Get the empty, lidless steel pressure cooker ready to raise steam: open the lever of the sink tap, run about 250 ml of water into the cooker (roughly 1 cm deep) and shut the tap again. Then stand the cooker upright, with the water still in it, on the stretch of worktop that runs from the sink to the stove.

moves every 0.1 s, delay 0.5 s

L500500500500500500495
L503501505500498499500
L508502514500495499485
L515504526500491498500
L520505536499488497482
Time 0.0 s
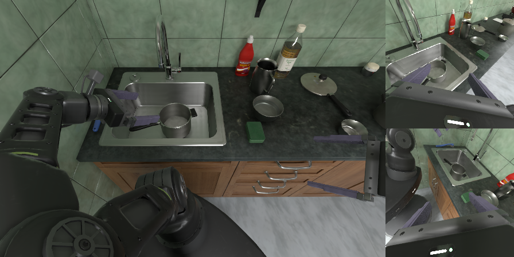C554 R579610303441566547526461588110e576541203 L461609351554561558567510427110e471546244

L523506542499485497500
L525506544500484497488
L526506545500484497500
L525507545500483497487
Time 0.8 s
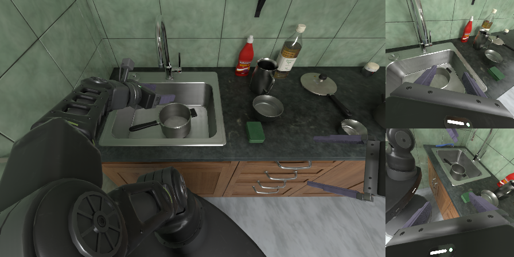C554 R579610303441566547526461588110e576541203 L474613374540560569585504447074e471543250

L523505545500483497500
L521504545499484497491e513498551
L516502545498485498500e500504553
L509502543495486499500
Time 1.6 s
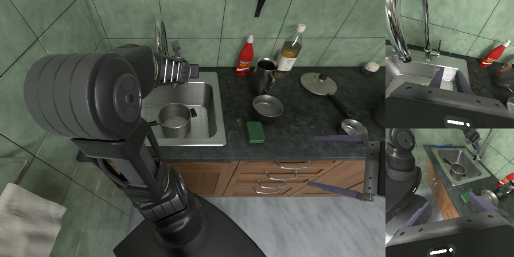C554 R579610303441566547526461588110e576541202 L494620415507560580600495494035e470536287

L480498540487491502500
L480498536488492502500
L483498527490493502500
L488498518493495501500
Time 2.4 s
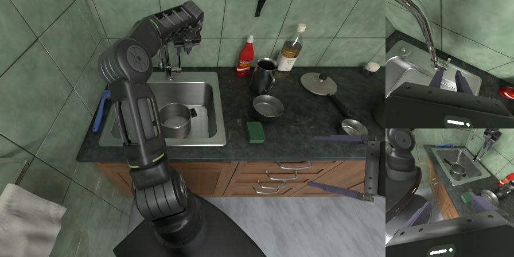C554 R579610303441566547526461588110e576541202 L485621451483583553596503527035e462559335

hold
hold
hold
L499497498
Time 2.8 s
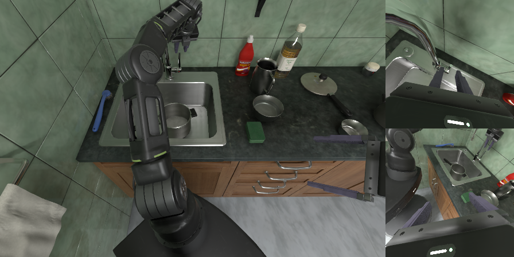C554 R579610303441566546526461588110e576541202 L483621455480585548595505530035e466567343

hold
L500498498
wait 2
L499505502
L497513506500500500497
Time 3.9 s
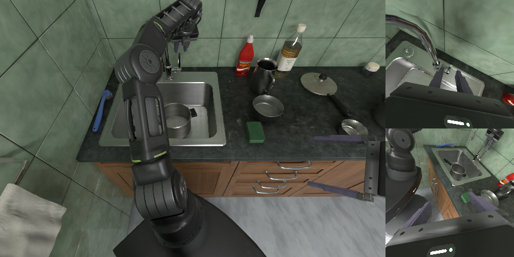C554 R579610303441566546526461588110e576541202 L482623456480585548595505530035e466569344

L498511505
L499504502
L500500500501500500500
hold
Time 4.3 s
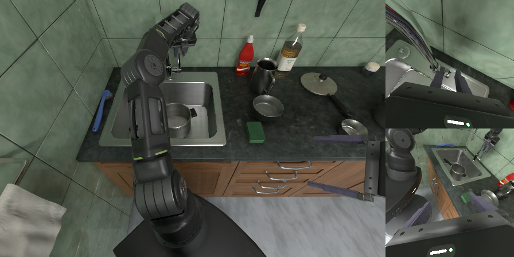C554 R579610303441566546526461588110e576541202 L480631461480585548595505530032e467574347

L500498498501500500469
hold
hold
L500499499
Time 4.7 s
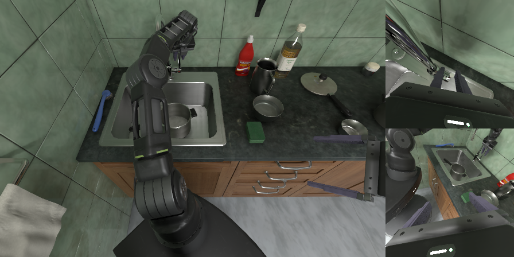C554 R579610303441566546526461588110e576541202 L479637464480585548595505530032e468578350

hold
hold
L499499498
L499498494505500498500
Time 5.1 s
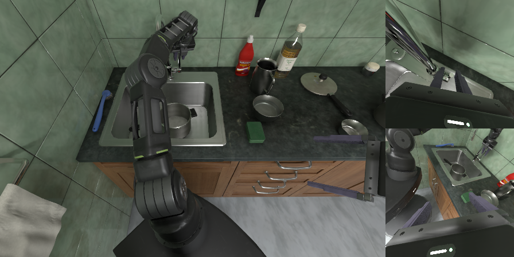C554 R579610303441566546526461588110e576541202 L479637464480585549595505530024e467577350

L500498488510501497500
L500499485511501496500e477472476
L500501483510501495500e482476478
L500502482509501494500
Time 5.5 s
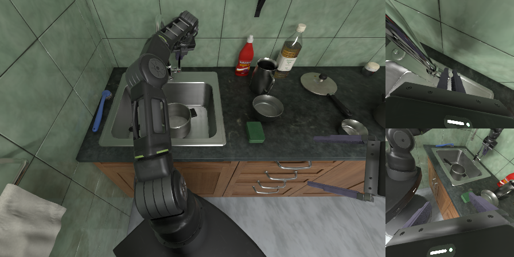C554 R579610303441566546526461588110e576541202 L479637464479585549595506530012e468578350

L500504482508501493500
L500503486503501493500
L500502491
hold
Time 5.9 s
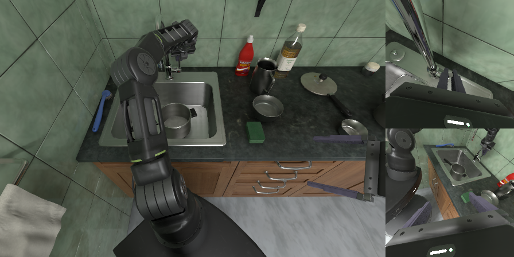C554 R579610302441566546526461588110e576541202 L480637460480576562596501529012e460566340

hold
hold
hold
hold
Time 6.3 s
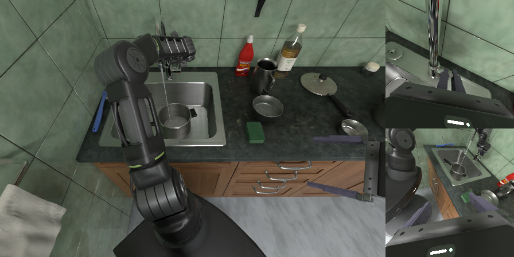C554 R579610302441566546526461588110e576541202 L480638456483568571596496527012e459561335

hold
hold
hold
hold
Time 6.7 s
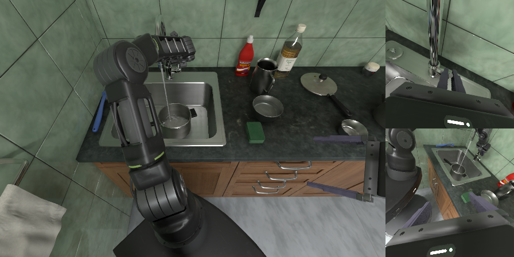C554 R579610302441566546526461588110e576541202 L480638456483569571596495527012e459561335

hold
hold
hold
hold
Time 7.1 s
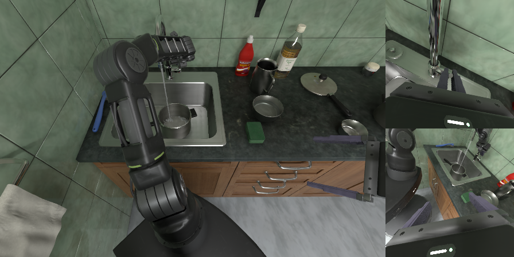C554 R579610302441566546526461588110e576541202 L480639456484569570596495527012e459561335

hold
hold
hold
hold
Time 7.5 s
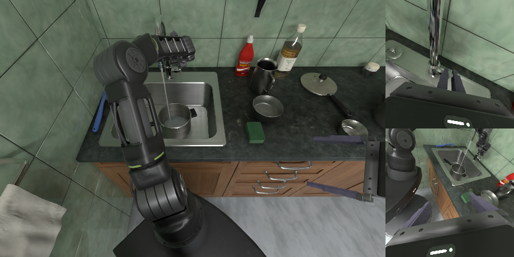C554 R579610302441566546526461588110e576541202 L480639456484569570596495527011e459561335

hold
hold
hold
hold
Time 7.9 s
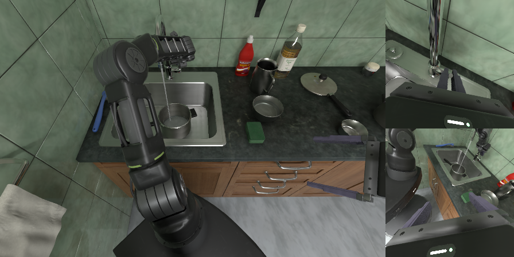C554 R579610302441566546526461588110e576541202 L480639456484569570596495527011e459561335

hold
hold
hold
hold
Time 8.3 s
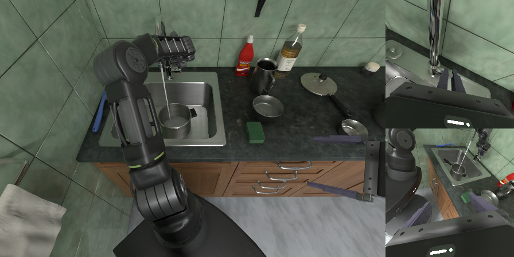C554 R579610302441566546526461588110e576541202 L480639456484569570596495527011e459561335

hold
hold
hold
hold
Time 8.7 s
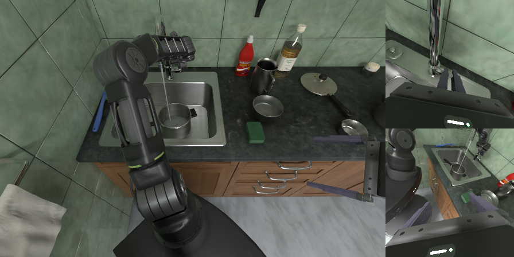C554 R579610302441566546526461588110e576541202 L480639456484569570596495527011e459561335

hold
hold
hold
hold
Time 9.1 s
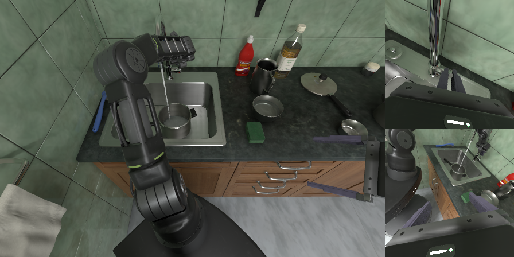C554 R579610302441566546526461588110e576541202 L480639456484569570596495527011e459561335

hold
hold
hold
hold
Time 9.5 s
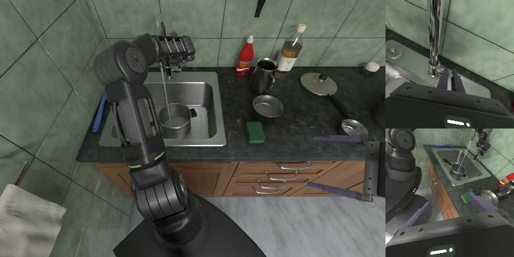C554 R579610302441566546526461588110e576541202 L480639456484569570596495527011e459561335

hold
hold
hold
hold
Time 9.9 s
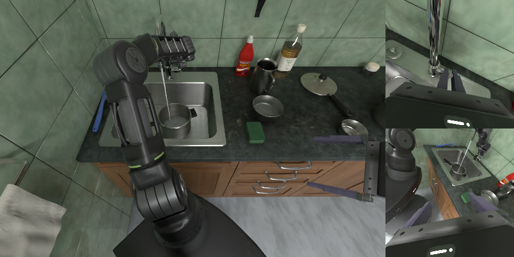C554 R579610302441566546526461588110e576541202 L480639456484569570596495527011e459561335

hold
hold
hold
L499499497
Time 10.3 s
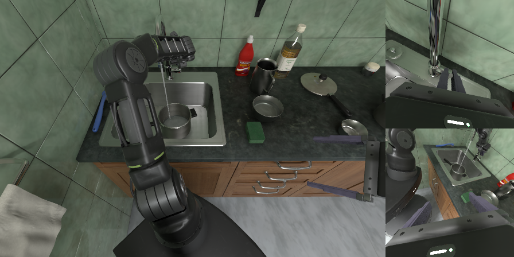C554 R579610302441566546526461588110e576541202 L480639456484569570596495527011e459561335

L499498501495499497500
L498496507490499498500
L498495511488499500500
L497495514490499501500
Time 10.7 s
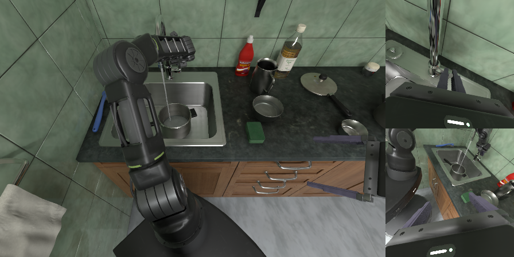C554 R579610302441566546526461588110e576541202 L480639456484569570596495527011e459561335

L497496517491499503500
L496496521492499504500
L497498517496499504500
L497498510501500503500
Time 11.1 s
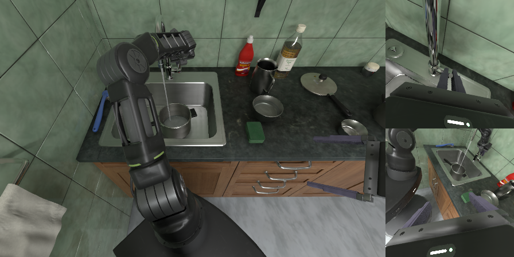C554 R579610303441566546526461588110e576541202 L480638457483575564596497528012e459565339

hold
hold
L497498506
hold
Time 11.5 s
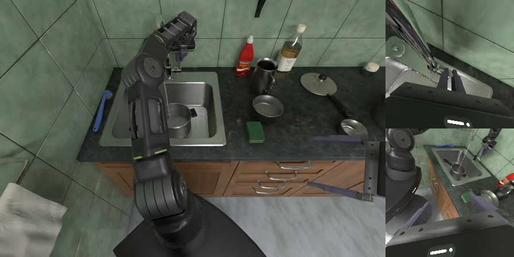C554 R579610303441566547526461588110e576541203 L480638463481588544595506530012e470582353

L498498505504500501500
L498498504505500501523
L498498503
hold
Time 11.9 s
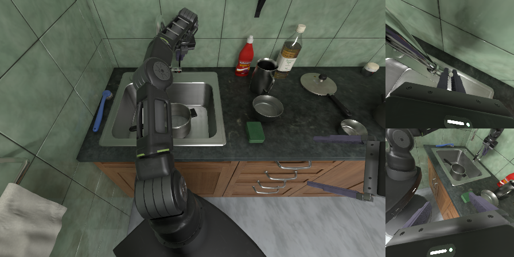C554 R579610303441566547526461588110e576541203 L480638464481588544595506530012e470582353

hold
hold
hold
hold
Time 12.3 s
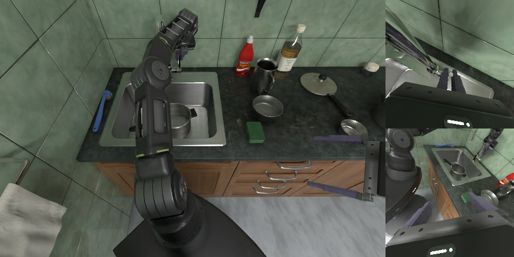C554 R579610303441566546526461588110e576541203 L480638463480587545595506530012e469580352

L501492495501500500500
L504483489502500500500
L506476481501499499500
L507474474500498499504
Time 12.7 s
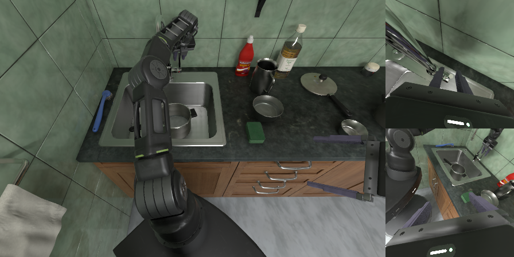C554 R579610303441566546526461588110e576541202 L479638464480586547595506530035e468580351

L507487466499494499500
L506505459499489499506
L505518455498486498500
L505523453498484498508
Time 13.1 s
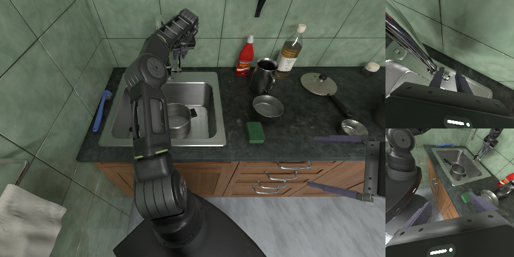C554 R579610302441566546526461588110e576541202 L480634462480585549595506530035e467576348

L504525452498484498500
L503526452498484498500
L501526454498484497500
L499525456498483498500
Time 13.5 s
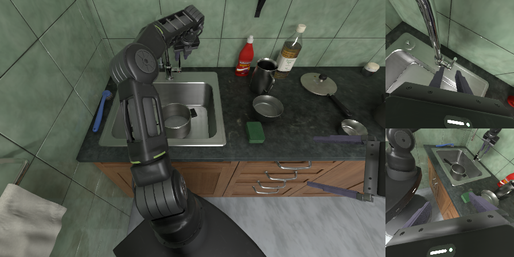C554 R579610303441566546526461588110e576541202 L483630448477585547592504539035e464564340

L494525457498483498500
L491525459499483498503
L487525461499482499500
L485525463499482499500
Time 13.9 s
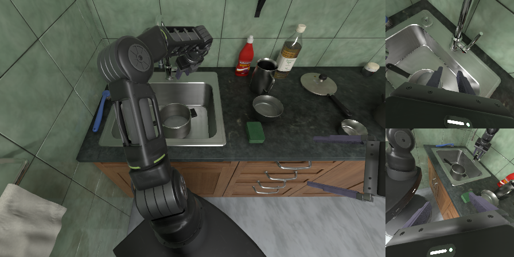C554 R579610303441566546526461588110e576541202 L485641428469587539580502560043e463557333

L482525465499483499500
L479525465499482499500
L479523467500483499500
L482521471500485499500e494502499
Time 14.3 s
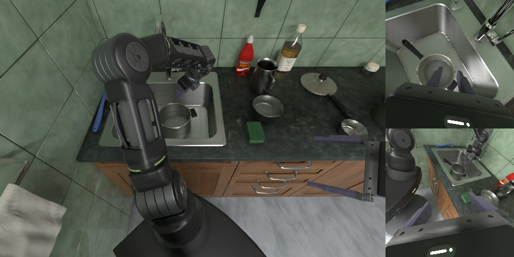C554 R579610303441566546526461588110e576541202 L483652409463588529562500578043e464553329

L486516477499488499500e494503501
L490511484499491499500
L495505491500495500500
L498502496
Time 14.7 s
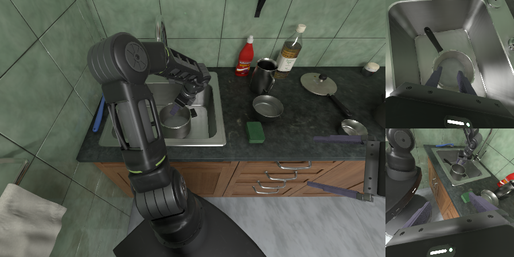C554 R579610303441566546526461588110e576541202 L475664393458589517539500592046e463553327

hold
hold
hold
hold
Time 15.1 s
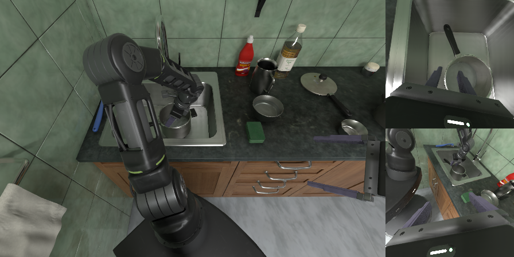C554 R579610303441566546526461588110e576541202 L469672383457590508520500598046e461553327

L498507499
L497516499500500500496
L496523499
L495527499500500499495
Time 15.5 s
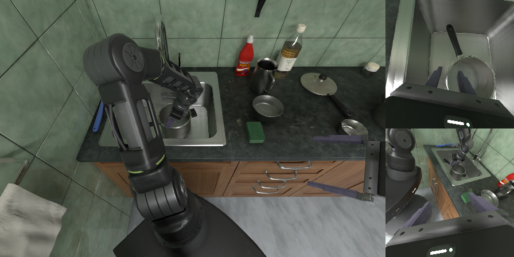C554 R579610303441566546526461588110e576541202 L469672382457590508519500598046e461553328

L494529499
L494527499
L496521498
L498514498501501500500
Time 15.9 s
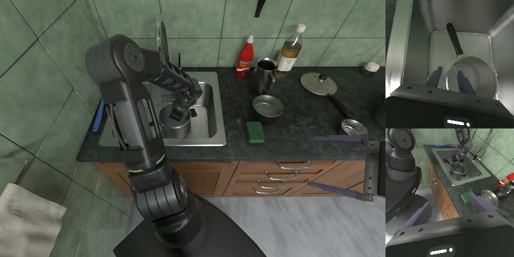C554 R579610303441566546526461588110e576541202 L468677382456590508519500598046e460557331

L499507498
hold
hold
L500498500500500500460
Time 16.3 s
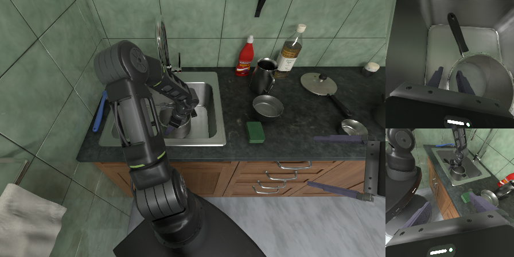C554 R579610303441566546526461588110e576541202 L465690382457590508519501598041e460563338

hold
hold
hold
hold
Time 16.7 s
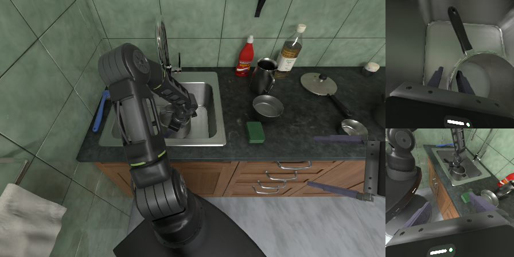C554 R579610303441566546526461588110e576541202 L465693382457590509520500598041e460564339

hold
hold
hold
L498498499
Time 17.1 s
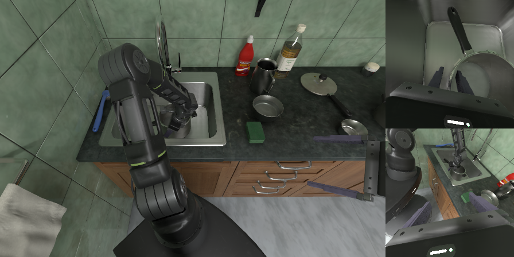C554 R579610303441566546526461588110e576541202 L465693382457590509520500598033e460564339

L501491499500501500500
L503483500500503500500
L507473502501505500500
L509465502503505500500
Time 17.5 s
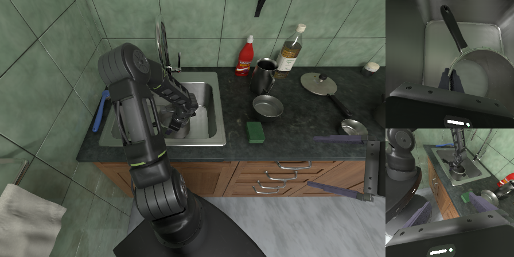C554 R579610303441566546526461588110e576541202 L465693382457590509520500598007e460564338

L508469501504504500500
L505479500503503501500
L503489500
hold
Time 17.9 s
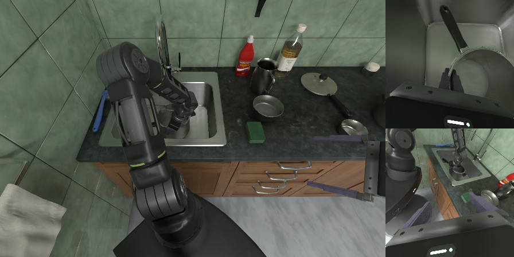C554 R579610303441566546526461588110e576541202 L466689382458590508524503597007e460560335

L501496500503501499500
hold
L500496500504500500500
hold
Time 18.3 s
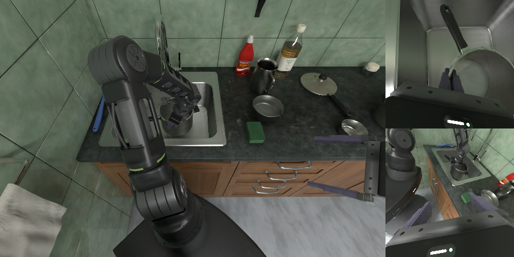C554 R579610303441566546526461588110e576541202 L469679382458590511529503596007e461556330

hold
L501496499503500499500
hold
L501490500504501500500
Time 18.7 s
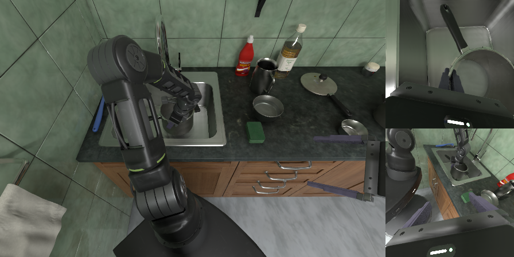C554 R579610303441566546526461588110e576541202 L469679382458590511530502595007e461555330

L503480500504504500500
L506468499503508499500
L508456499502511499500
L511449499503513500500
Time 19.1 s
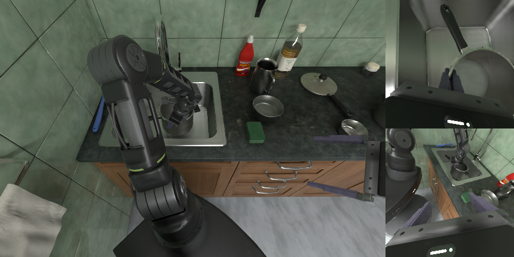C554 R579610303441566546526461588110e576541202 L469679382458590512530501595007e461555330

L514448498503515501500
L518451498503516501500
L524456498503516500500
L531461497502516500500
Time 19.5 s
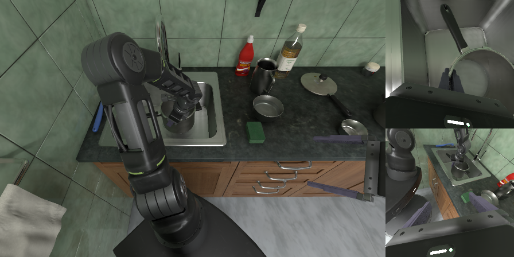C554 R579610302441566546526461588110e576541202 L470672382460590516537500593007e462551324

L538467497502517500500
L543472497503518499500e505498487
L546474496503518499500e504499492
L547475495502517498500e503500496
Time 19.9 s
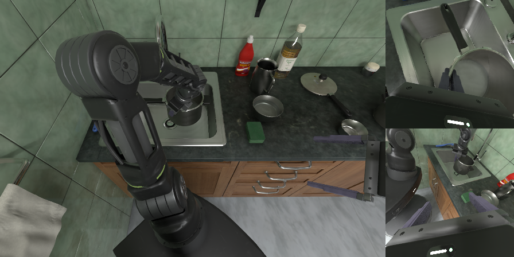C554 R579610303441566546526461588110e576541202 L476652382464590525557500582007e465541306

L549477495502517498500e503500501
L548479496502517498500e503501506
L549480498502517497500e503503511
L550482499502517497500e504505517
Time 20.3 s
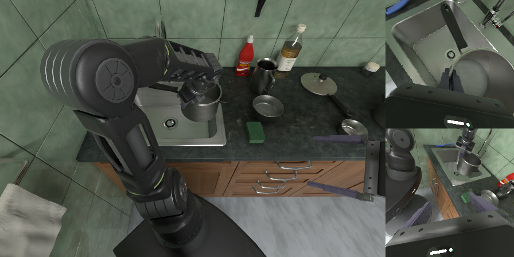C554 R579610303441566546526461588110e576541202 L494637381472590534579501561007e466539297

L551484499502516498500e505507523
L551486500502516497500e508509528
L554486502501516497500e509513534
L557488503501516496500e516515533
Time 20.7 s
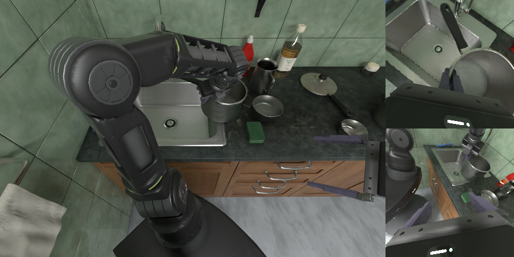C554 R579610303441566546526461588110e576541202 L513629379480590540591502541007e467539300

L554492504501515497500e520516531
L554492505501514497500e524517529
L554494506500514496500e530515521
L555495506500513496500e534512513
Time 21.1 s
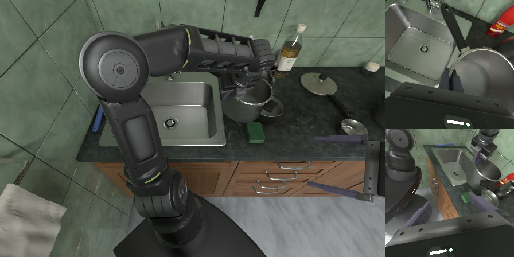C554 R579610303441566547526461588110e576541202 L534624380489589544598503518007e468542312

L555495506501513496500e537511509
L555495507501513496500e537513507
L554495508501513497500e539514504
L554495507501513497500e540518503
